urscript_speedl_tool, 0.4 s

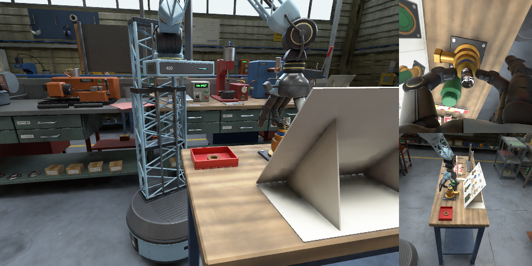R 287 175 624, 0 100 -1, -29 1 96, 37, tips 0 -29 158, 30 95 176, 0 31 161, -30 95 176. Camera 287, 0 29 96, 100 0 0

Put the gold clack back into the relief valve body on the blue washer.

speedl(in_tool([0.000, 0.000, 0.007, 0.00, 0.00, 0.00]), a=5)
rq_move(190)
set_thumb([0.000, -0.020, 0.008])
set_index([0.000, 0.000, 0.000])
set_middle([0.000, 0.032, 0.012])
set_ring([0.000, 0.000, 0.000])
